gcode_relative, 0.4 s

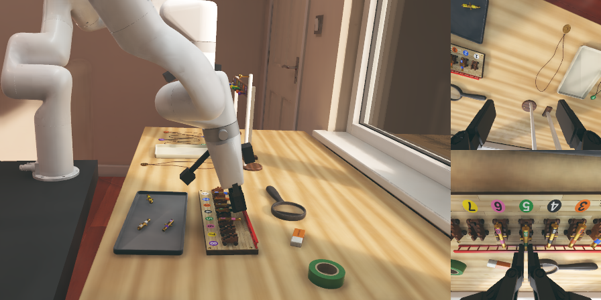R 506 -55 58, 27 -3 -96, 10 99 0, 5. L 467 274 211, 0 0 -100, -21 98 0, 89. Camera 293 -813 392, 22 94 -27, 98 -21 5

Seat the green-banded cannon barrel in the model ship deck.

T1 G91 G1 X0.5 Y0.6 Z-3.1 A0.0 B0.0 C0.0 S0.0
